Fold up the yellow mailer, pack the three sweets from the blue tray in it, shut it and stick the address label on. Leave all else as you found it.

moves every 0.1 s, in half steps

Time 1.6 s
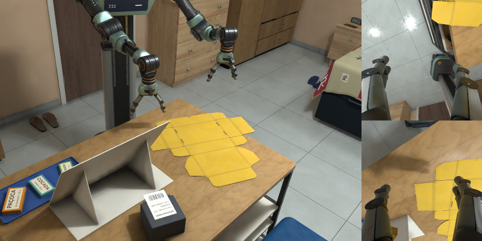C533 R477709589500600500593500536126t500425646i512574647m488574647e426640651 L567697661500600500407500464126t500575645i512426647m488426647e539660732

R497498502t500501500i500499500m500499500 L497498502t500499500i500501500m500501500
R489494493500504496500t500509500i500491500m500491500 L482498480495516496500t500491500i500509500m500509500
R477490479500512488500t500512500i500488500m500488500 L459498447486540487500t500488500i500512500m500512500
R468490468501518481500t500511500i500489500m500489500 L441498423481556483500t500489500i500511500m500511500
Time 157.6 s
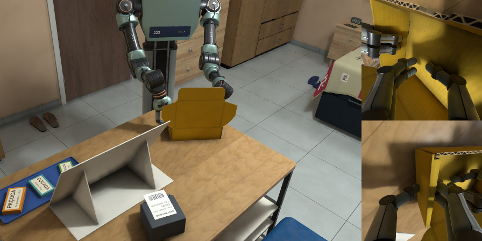C533 R502726587533594488593470520004t500490642i512511644m488510644e460693666 L526728587439573469565568532017t500516645i512482646m488482647e550687684

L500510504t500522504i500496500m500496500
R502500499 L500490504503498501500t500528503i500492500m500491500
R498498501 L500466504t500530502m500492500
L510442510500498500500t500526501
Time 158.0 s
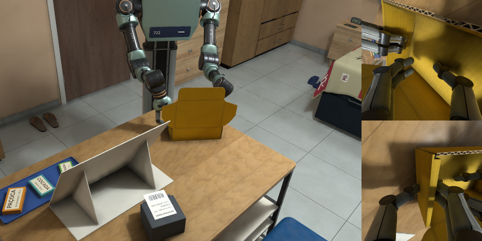C533 R502726587533594489593470520004t500490642i512511644m488511644e460694666 L526724587439573469565568534039t500532647i512476646m488476647e550687684

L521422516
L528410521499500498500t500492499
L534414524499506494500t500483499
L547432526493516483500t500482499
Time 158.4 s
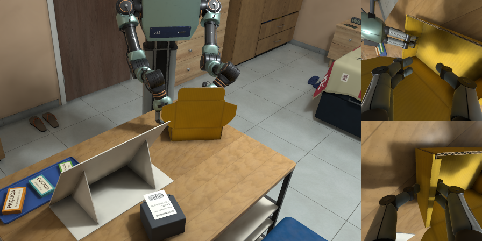C533 R502726587533594489593470520004t500490642i512511644m488510644e460694666 L532707590441574468567567533047t500538647i512474646m488474647e552687684

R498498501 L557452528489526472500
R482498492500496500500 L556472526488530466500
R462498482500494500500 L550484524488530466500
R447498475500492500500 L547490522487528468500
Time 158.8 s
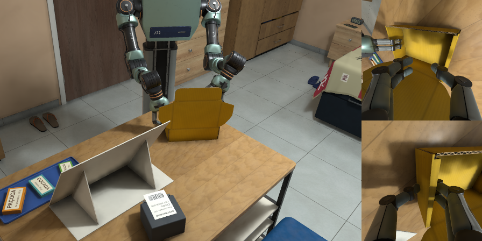C533 R499726585533594489593470522004t500490642i512511644m488510644e457693664 L545700596453584472585551511037t500528646i512474646m488474647e556685683

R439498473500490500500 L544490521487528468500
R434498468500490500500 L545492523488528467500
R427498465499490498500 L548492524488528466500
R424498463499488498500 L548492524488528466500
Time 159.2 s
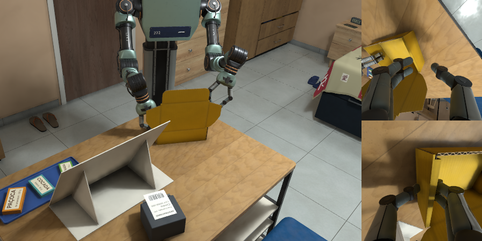C533 R482726577534594492590470531004t500490642i512511644m488510644e446691658 L556699600470591471595526485037t500528646i512474646m488474647e557686684

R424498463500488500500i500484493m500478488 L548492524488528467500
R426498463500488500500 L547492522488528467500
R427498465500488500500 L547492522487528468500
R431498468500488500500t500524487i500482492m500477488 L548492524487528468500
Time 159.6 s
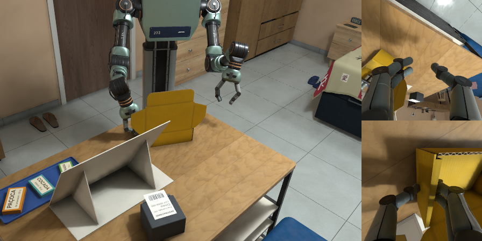C533 R466726568535594496587470539004t500490642i512511644m488510644e436684650 L567697605486593466593501463037t500528646i512474646m488474647e559689687

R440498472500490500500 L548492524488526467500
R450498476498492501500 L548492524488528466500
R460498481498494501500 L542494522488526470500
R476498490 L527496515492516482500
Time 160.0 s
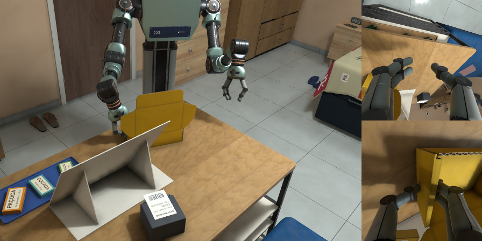C533 R456726563535594497585470544004t500490643i512511644m488511644e431677645 L577696609500591459582477448037t500528646i512474646m488474647e561693692

L510498506
L501498502
hold
Rt500518490i500486494m500482491
Rt500506497i500495498m500493497
Rt500499500i500501500m500501500
R501496502t500498500i500502500m500502500
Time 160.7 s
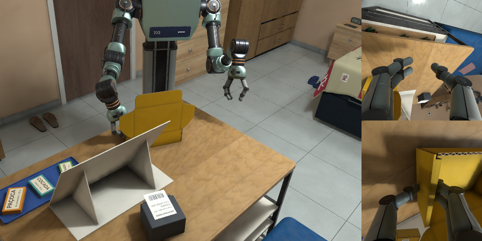C533 R456726563534594497585470544007t500488643i512513645m488512645e430676644 L578696609500591459581476447037t500528646i512474646m488474647e561694692

Rt500497500i500503500m500503500
Rt500496500i500504500m500504500
R502494503t500484502i500515501m500515501
R501480502t500476502i500522501m500522501
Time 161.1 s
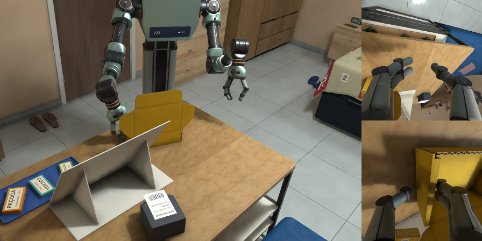C533 R456725563535594497585470544025t500479644i512521645m488521645e430676644 L578696609500591459581476447037t500528646i512474646m488474647e561694692

R500462500t500471502i500528502m500528502
R503438494501500497500t500476501i500523501m500524501
R502424487502500496500
R482424489503508498500i500507500
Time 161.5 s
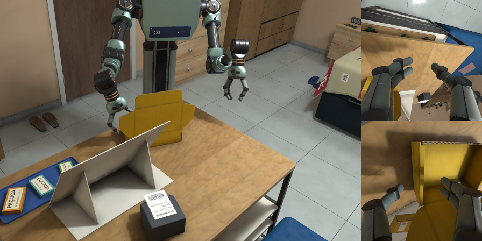C533 R456712560536593498584468543078t500452646i512547647m488547647e431671641 L578696609500591459581476447037t500528646i512474646m488474647e561694692

R455440502505518502500t500497500
R420466520505532509500
R395496541505540513500i500501500
R385512556505544513500
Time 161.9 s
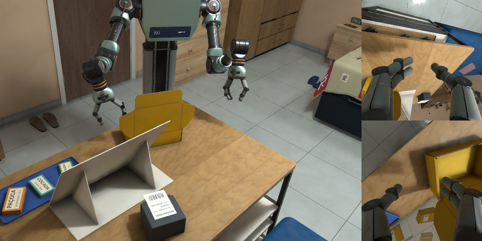C533 R441706564530595494593472524081t500450646i512548647m488548647e421674644 L578696609500591459581476447037t500528646i512474646m488474647e561694692

R383516566506544515500
R385518572508544514500
R387518573508544514500
R388518570506544515500
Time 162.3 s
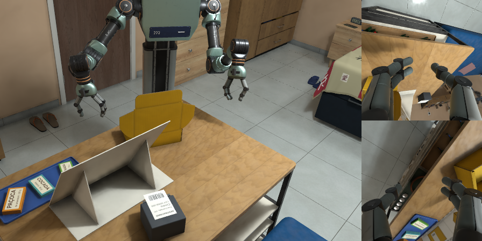C533 R415711579517598491598482490081t500450646i512549647m488548647e399681659 L578696609500591459581476447037t500528646i512474646m488474647e561694692

R386518571506544515500
R388518570506542515500
R398516564505540513500
R438508540504524507500
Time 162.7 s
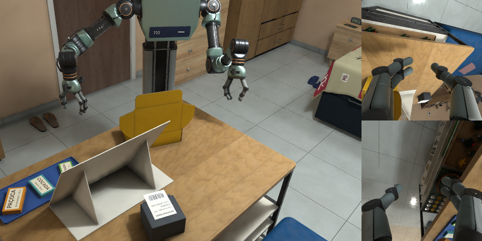C533 R391715593503600491591494459081t500450646i512549647m488548647e376673675 L577696609500591459581476447037t500528646i512474646m488474647e561694692

R479500516
hold
hold
hold
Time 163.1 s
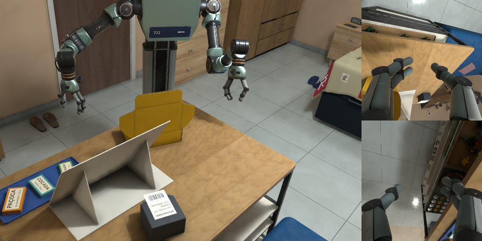C533 R388715595502600492590495456081t500450646i512549647m488548647e374671677 L578696609500591459581476447037t500528646i512474646m488474647e561694692

R499490503e505498497 L500490504e499492498
R499478503e505486497 L500480504e499480498
R502466503e505474497 L501468502e499468498
R502458503e505466497 L501458502e500458496
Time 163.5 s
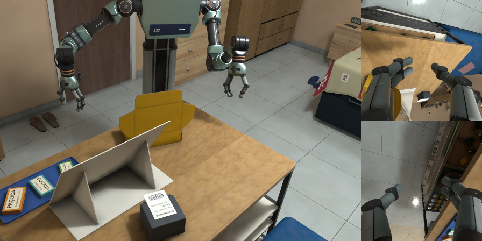C533 R388712595502600492590495456081t500450646i512549647m488548647e374668677 L577692609501591459581476447037t500528646i512474646m488474647e561690692

R502448503e502458496 L502448503e501452493
R500444504e502458496 L502446503e502452495
R500450504e502460496 L502452503e502454495
R501460502e505466497 L501460502e499458498
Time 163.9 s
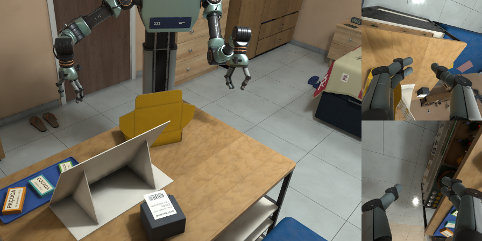C533 R388700595502600492590495456081t500450646i512549647m488548647e373658677 L577680609501591459581476447037t500528646i512474646m488474647e562680691

R501460502e505466497 L501462502e499460498
R502456503500502500500e505464497 L502458503e499458498
R502456503e503462498 L502456503e501458497
R502456503e503464498 L502456503e499456498
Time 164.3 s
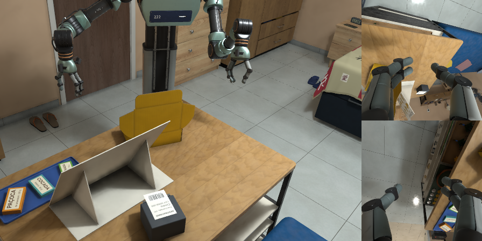C533 R388691595502600492589495455081t500450646i512549647m488548647e374649677 L578671609501591459581476447037t500528646i512474646m488474647e562671691

R500458504e503464498 L502458503e499458498
R500458504e503464498 L501460502e499458498
R502458503e505464497 L501460502e499458498
R502458503e505464497 L502458503e499458498
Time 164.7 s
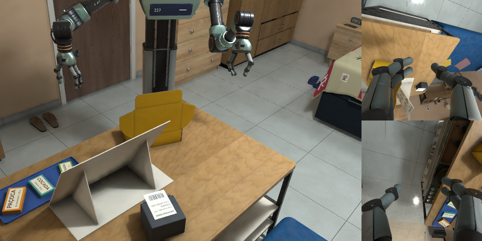C533 R388682595502600492589495455081t500450646i512549647m488548647e374640677 L577663609501591459581476447037t500528646i512474646m488474647e562662691

R502458503e505464497 L502458503e499458498
R499460503e505464497 L502462503e500458500
R500468504e506468499 L502470503e498462504
R502482503e506482499 L502484503e498476504
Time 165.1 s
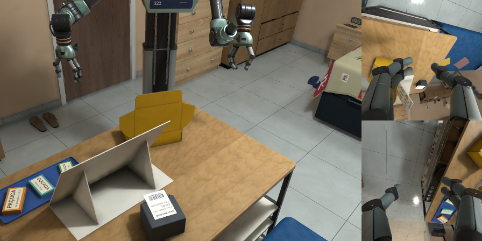C533 R388675595502600492589495455081t500450646i512549647m488548647e374632677 L578655609501591459581475447037t500528646i512474646m488474647e561654692

R502492503
hold
L501496502
hold
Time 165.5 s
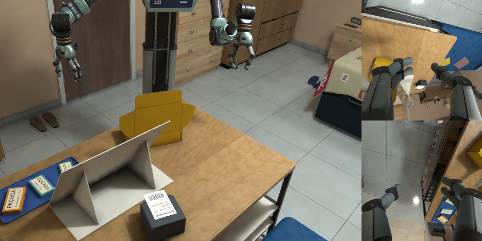C533 R388675595502600492589495455081t500450646i512549647m488548647e374631677 L578656609501591459581476447037t500528646i512474646m488474647e561653692

hold
B500499501
B499494505
B497487511
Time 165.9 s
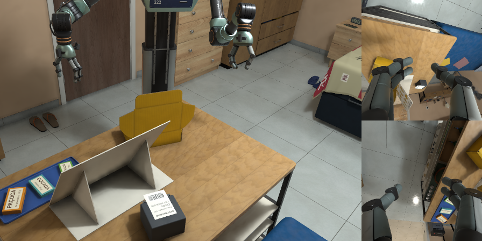C533 R389675594502600492590495456081t500450646i512549647m488548647e373631676 L578656610501591459582476448037t500528646i512474646m488474647e561653692

B496480518
B495474524
B494467529
B494461534
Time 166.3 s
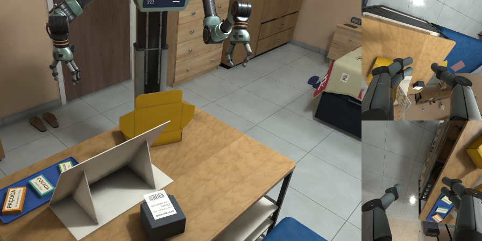C533 R388675586502600492593495463081t500450646i512549647m488548647e367631668 L575655616504591459586476454037t500528646i512474646m488474647e553653697

B493455540
B492450545
R498498501 B491445550
B491441553
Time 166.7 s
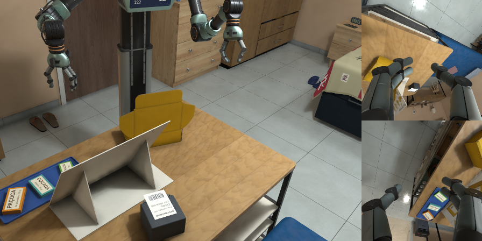C533 R389675570504600493597495477081t500450646i512549647m488548647e357631649 L570655627510591460591476467037t500528646i512474646m488474647e537653703

B491436557
B491433560
B490432560
B490429563
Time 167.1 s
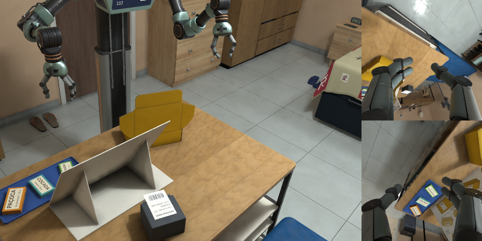C533 R392675550505600494600495495081t500450646i512549647m488548647e348631623 L560655638517591462596476484037t500528646i512474646m488474647e515653708

B490430563
B490429564
B490430563
B490428564
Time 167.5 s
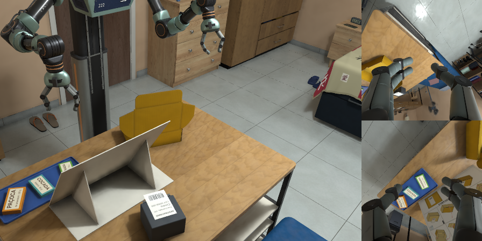C533 R401675530506600495599495514081t500450646i512549647m488548647e343631593 L548655650524591466597476503037t500528646i512474646m488474647e491653709

B491433560
B491433560
B491437556
B491441552
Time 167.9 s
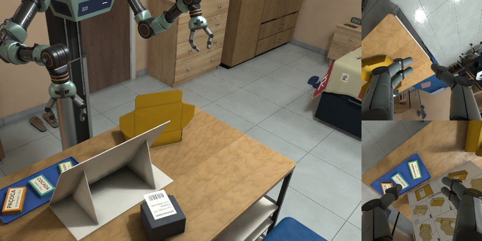C533 R411675513507600496595495531081t500450646i512549647m488548647e344631565 L536655656529591471595475519037t500528646i512474646m488474647e468653705

B491446549
B492450545
B493456540
B494461535
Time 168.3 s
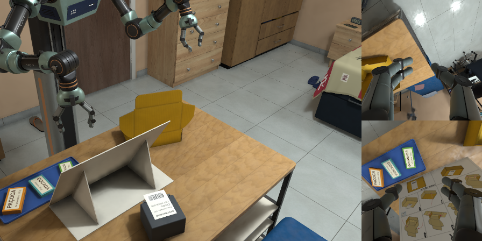C533 R421675503507600497590495543081t500450646i512549647m488548647e347631543 L526655661533591475592475532037t500528646i512474646m488474647e452653700

B494468529
B495474524
B496481517
B498488510
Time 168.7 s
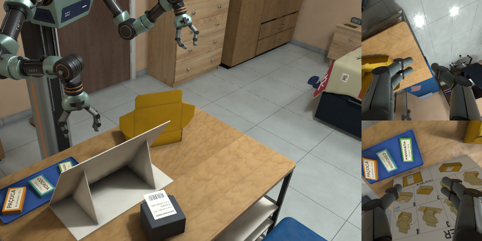C533 R426675498507600498587495549081t500450646i512549647m488548647e351631533 L521655662535591477589475538037t500528646i512474646m488474647e443653696

B499495505
hold
hold
hold
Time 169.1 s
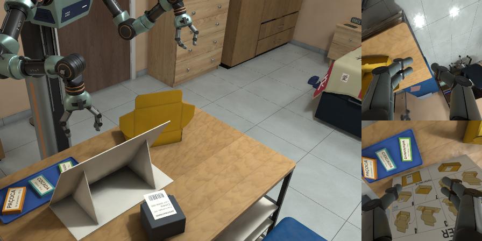C533 R427675498507600497587495550081t500450646i512549647m488548647e351631531 L521656663534591477589476538037t500528646i512474646m488474647e442653696

hold
hold
R465520483500504500500
R437542466498510501500
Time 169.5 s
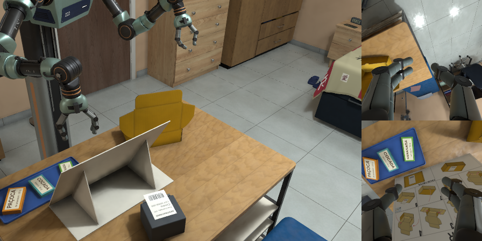C533 R423678495507600497588495547081t500450646i512549647m488548647e348629531 L521655663534591478589476538037t500528646i512474646m488474647e442653696

R425548460499512503500
R422546459501512502500
R421548457500512500500
R424550458498512501500
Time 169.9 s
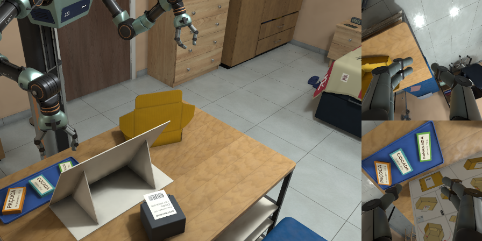C533 R406689486506600496592496539081t500450646i512549647m488548647e336616527 L520655663535591478589476538037t500528646i512474646m488474647e442653696

R426550459499512503500
R424550458499512503500
R425548460498512501500
R422548459499512503500
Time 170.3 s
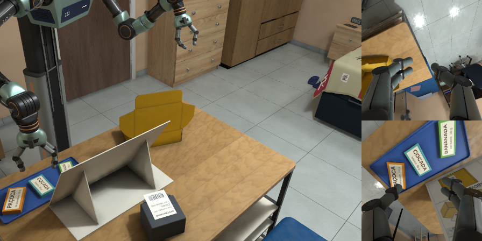C533 R390701476504600496595498531081t500450646i512549647m488548647e333612527 L521655663535591478589476538037t500528646i512474646m488474647e442653696

R426546459499512503500 L498498504
R425550460498512501500
R426548459498512501500
R430546461499512503500
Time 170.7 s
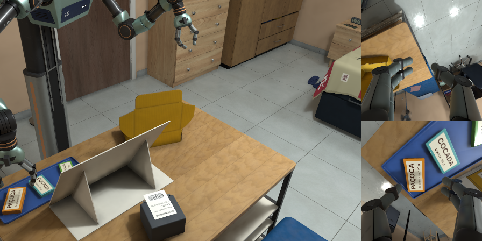C533 R374712466502600496598499522081t500450646i512549647m488548647e332620530 L520655663535591478589476538037t500528646i512474646m488474647e442653696

R459526480
R484508495
hold
hold
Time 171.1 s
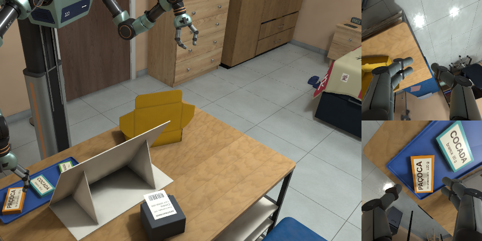C533 R371715464501600495598500520081t500450646i512549647m488548647e334624531 L521655663535591478589476538037t500528646i512474646m488474647e442653696

hold
hold
R500496504
hold
hold
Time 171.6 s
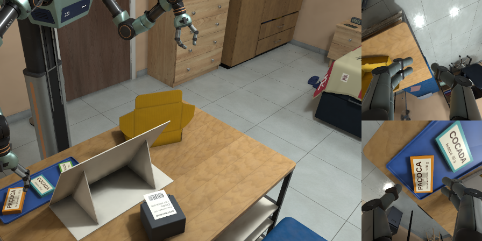C533 R371715464501600495598500520081t500450646i512549647m488548647e334624531 L520655663535591478589476538037t500528646i512474646m488474647e442653696

hold
R499520503t500505500i500496500m500495500
R500542504
R503546505i500496500
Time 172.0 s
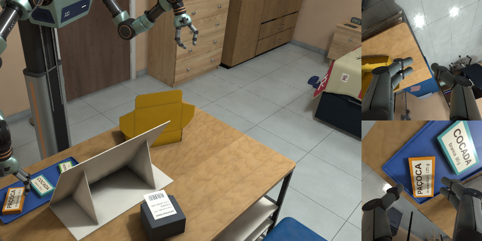C533 R371721465501600496598499520074t500454646i512546647m488545647e337629533 L520655663535591478589476538037t500528646i512474646m488474647e442653696

R502538503i500495500m500495500
R500530504t500501500i500495500m500495500
R498526504t500502500i500495500m500495500
R498514504t500504500i500495500m500495500
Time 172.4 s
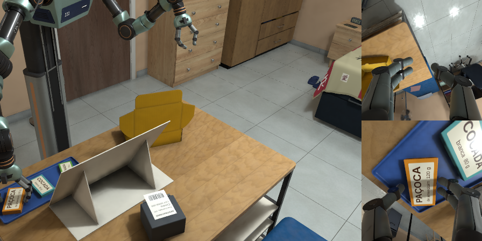C533 R371728465501600496598500520067t500456646i512541647m488540647e344635535 L520655663535591478589476538037t500528646i512474646m488474647e442653696

Rt500504500i500495500m500495500
Rt500505500i500495500m500495500
Rt500505500i500495500m500495500
Rt500505500i500495500m500500499
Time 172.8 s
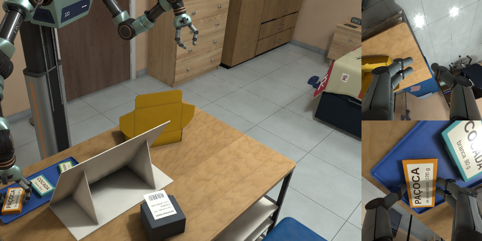C533 R371728465501600495598500520056t500462646i512535647m488535647e344635535 L520655663535591478589476538037t500528646i512474646m488474647e442653696

Rt500505500i500495500m500501500
Rt500501500i500499500m500499500
Rt500506499i500495499m500494500
Rt500510498i500491498m500490499
Rt500514497i500489498m500489498
hold
Rt500514497i500488498m500489498
hold
R499494503
R499482503i500489498
R498464504
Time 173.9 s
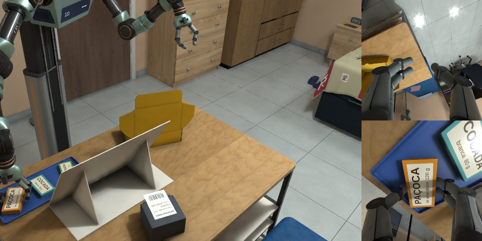C533 R371727465501600495598500520053t500464645i512534647m488534647e343635535 L521655663535591478589476538037t500528646i512474646m488474647e442653696

R499444507
R506432515
R525438544499498498500
R543452572499496498500
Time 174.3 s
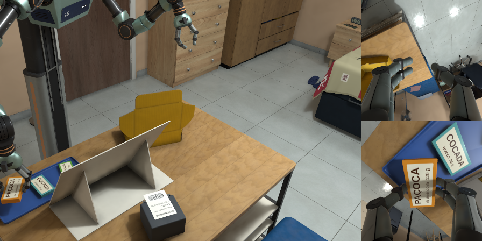C533 R373717467501600494598500520053t500464645i512534647m488534647e332623531 L520655663535591478589476538037t500528646i512474646m488474647e442653696

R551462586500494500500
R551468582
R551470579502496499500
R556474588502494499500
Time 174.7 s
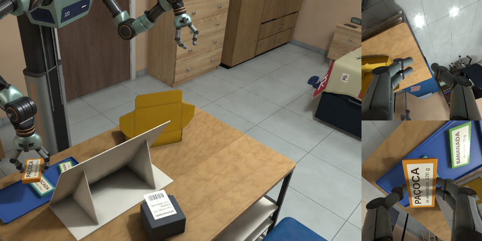C533 R385709486501600494597500524053t500464645i512534647m488534647e331603526 L520655663535591478589476538037t500528646i512474646m488474647e442653696

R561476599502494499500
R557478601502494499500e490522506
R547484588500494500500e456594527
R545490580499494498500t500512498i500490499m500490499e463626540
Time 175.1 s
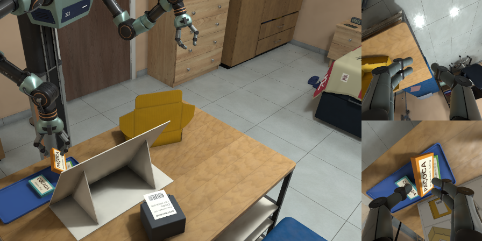C533 R397706504501600495596500528039t500472644i512528646m488527646e331606526 L521656663534591478589476538037t500528646i512474646m488474647e442653696

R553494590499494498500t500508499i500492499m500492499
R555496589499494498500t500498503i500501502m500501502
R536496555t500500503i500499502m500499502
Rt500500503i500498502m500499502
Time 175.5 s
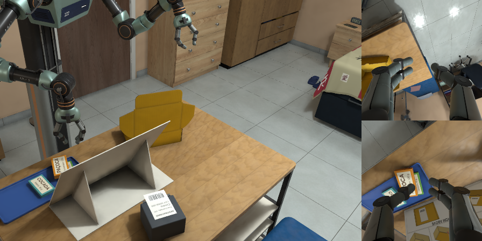C533 R409705522503600494595500532028t500477645i512522646m488522646e330631536 L520655663535591478589476538037t500528646i512474646m488474647e442653696

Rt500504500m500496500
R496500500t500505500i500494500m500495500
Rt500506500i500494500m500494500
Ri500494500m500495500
